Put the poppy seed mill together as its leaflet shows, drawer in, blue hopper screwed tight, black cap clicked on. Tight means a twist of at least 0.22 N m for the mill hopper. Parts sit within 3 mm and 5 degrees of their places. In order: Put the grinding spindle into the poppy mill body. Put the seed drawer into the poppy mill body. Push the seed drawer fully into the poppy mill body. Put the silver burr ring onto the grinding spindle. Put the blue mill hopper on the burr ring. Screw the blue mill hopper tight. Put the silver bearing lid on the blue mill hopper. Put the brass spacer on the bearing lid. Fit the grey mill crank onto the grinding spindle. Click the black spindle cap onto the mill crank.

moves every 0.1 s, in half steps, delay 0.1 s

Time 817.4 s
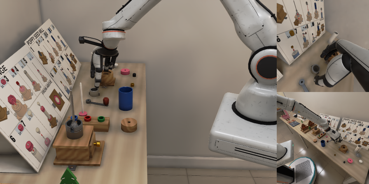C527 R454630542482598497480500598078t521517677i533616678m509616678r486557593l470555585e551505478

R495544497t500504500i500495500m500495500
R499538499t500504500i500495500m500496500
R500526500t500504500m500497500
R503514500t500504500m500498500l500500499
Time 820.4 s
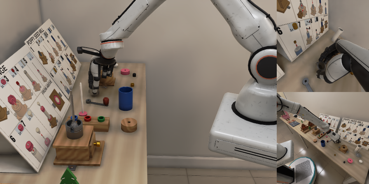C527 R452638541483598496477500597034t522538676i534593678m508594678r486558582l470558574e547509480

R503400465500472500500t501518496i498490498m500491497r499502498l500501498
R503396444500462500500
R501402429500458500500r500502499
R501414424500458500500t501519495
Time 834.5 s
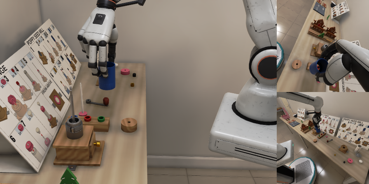C527 R472589478502599513470514405053t522528677i534602678m509602678r486560579l469559572e569493468

R462422413497472500500
R463424410497472500500
R461428409499474499500
R461440411499478499500
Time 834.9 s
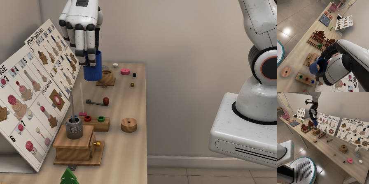C527 R463572459499599513492513401053t522528677i534602678m509602678r486560579l469559572e562495463

R465452416497482500500
R471472429497486500500
R478492445497490500500
R484518464499494501500
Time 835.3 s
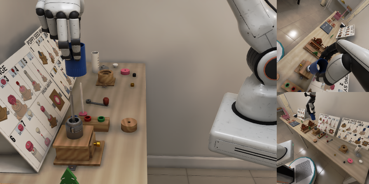C527 R455562441498599512506512401053t522528677i534602678m509602678r486560579l469559572e552501459

R493538480499496501500
R499554493
R503562500t503519496
R503564503
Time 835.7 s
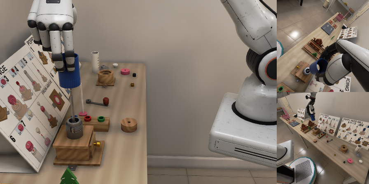C527 R452570435498599512510512401053t522528677i534602678m509602678r486560579l469559572e548504457

R503562503
R504562502
R504562502
R504562502
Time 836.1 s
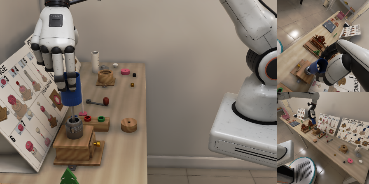C527 R452584435498599512510512401053t523528676i534602678m509602678r486560579l469559572e547504457

R503558503
R504546502
R504530502t501518497m499492497
R503514500
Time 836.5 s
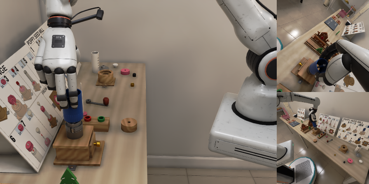C527 R452597435498599512510512401052t523528676i534602678m509602678r486560579l469559572e545506457

hold
hold
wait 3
R503496503
hold
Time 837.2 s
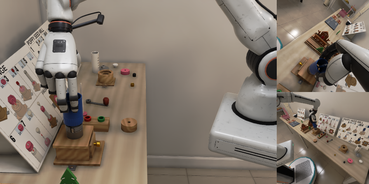C527 R452599435498599512510512401052t523528676i534602678m508601678r486560579l469559572e545506457

hold
hold
R503502503499500499500
R501506504496500498500t500518497
R500510503
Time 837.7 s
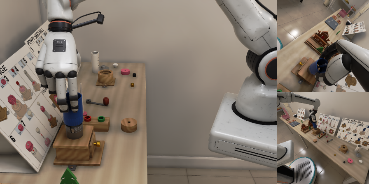C527 R452600435498599511510511401052t523528676i534602678m508601678r486560579l469559572e545506457

R503510500
R504510499
R503508500
hold
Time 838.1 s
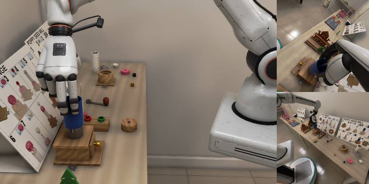C527 R451602435499600510510510401052t522528676i534602678m508601678r486560579l469559572e544507458

hold
R503498503
hold
R503498503500502500500
R503498503500516500500
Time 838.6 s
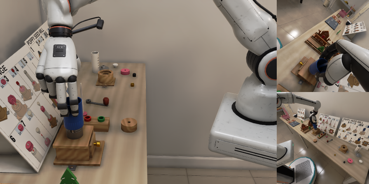C527 R451603435498599510510510401052t522528676i534603678m508602678r486560579l469559572e544507458

R501498501500532500500
R503498503499554501500
R501498504499574501500
R501498504499584501500
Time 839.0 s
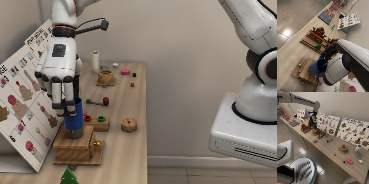C527 R451603435502599510486511402052t521529676i534603678m508602677r486560579l469559572e548503458

R501498504500584503500
R501498504501576504500
R504498504501570504500
R504498504500564503500
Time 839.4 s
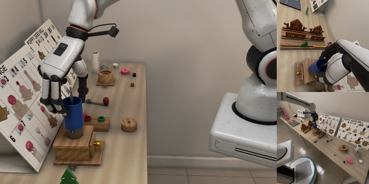C527 R451603436508599507432511427052t521529676i534603678m508602677r486560579l469559572e560496456

R503498503500556503500
R503498503503550503500
R504498504503548503500
R503498503501544501500
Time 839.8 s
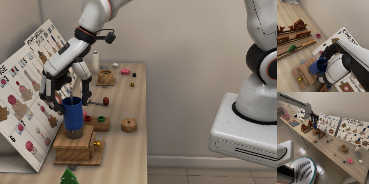C527 R451603436510599503407510464052t522529676i534603678m508602677r486560579l469559572e568492454

R503498503501544501500
R504498502501542501500
R504498502501542501500
R504498502503544500500
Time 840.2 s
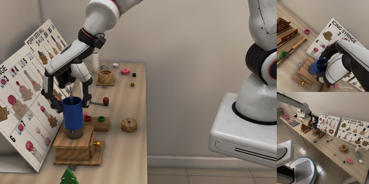C527 R451603436510599499401510496052t522529676i534603678m508602677r486560579l469559572e571491452

R504498502503548500500
R504498502503552500500
R504498502501558501500
R505498503500564500500
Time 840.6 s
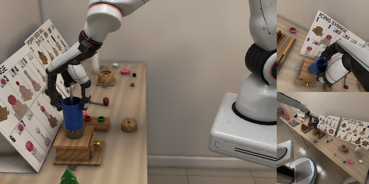C527 R451603436509599496404510527052t522529676i534603678m508602677r486560579l469559572e571491450

R505498503501572499500
R504498502501586499500
R504498502501598499500
R506498500501600499500i498488498m501493499
